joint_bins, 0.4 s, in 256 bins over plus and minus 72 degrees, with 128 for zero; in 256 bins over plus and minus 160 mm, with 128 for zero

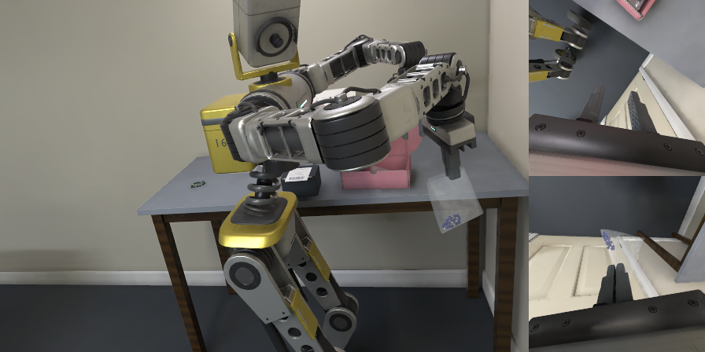R joints 101 46 -91 113 98 -81 47, 419 -124 238, 11 19 -97, -36 92 14, 1. L joints 107 57 -99 123 102 -88 -5, 359 201 223, -1 -3 -100, 94 34 -2, 36. Torso joints 427. Base. Camera 330 -931 571, -33 88 -35, 94 28 -17

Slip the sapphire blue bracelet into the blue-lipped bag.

128 128 128 128 128 128 128 0 128 128 128 128 128 128 128 84 128 128 128 151
